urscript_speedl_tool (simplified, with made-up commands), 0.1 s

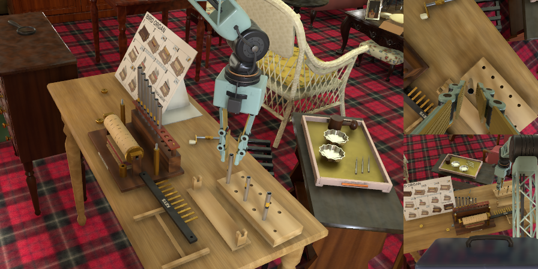R 134 731 968, 0 100 0, 95 0 -32, 25. Camera 1648, 4 57 82, 100 -7 0

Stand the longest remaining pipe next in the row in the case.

speedl(in_tool([-0.001, -0.001, 0.010, 0.00, 0.00, 0.00]), a=5)
rq_move(242)
